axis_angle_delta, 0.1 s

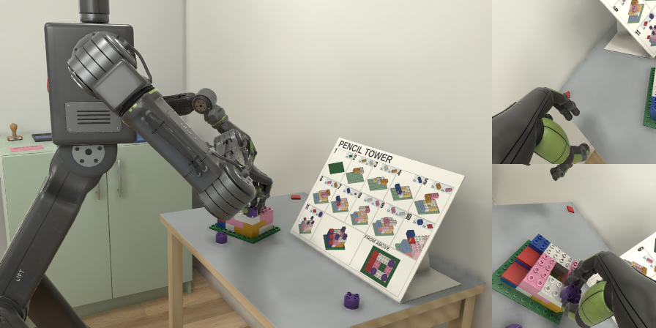R 401 68 85, 2 0 -100, 80 60 1, 24, tips 14 26 124, 24 64 125, 5 66 125, -10 43 56, -22 42 51. L 422 318 144, 1 0 -100, -100 10 -1, 46, tips 15 -16 124, 23 -77 126, 6 -77 125, -10 -40 66, -21 -39 59. Base. Camera 68 -1175 549, 24 94 -26, 97 -24 3

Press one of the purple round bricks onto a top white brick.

right position: 0.0 0.0 -0.1; rotation: -0.36 0.93 -0.08 0.4; gripper: 2.8; thumb: 0.0 -0.3 0.0; index: 0.0 0.3 0.0; middle: 0.0 0.3 0.0; ring: 0.0 0.0 0.0; little: 0.1 0.0 0.0
left position: 0.1 0.0 0.0; rotation: 0.93 0.38 -0.04 0.1; gripper: 4.6; thumb: 0.0 0.0 0.0; index: 0.0 0.0 0.0; middle: 0.0 0.0 0.0; ring: 0.0 0.0 0.0; little: 0.1 0.0 -0.1
base: 0.0 0.0 0.0
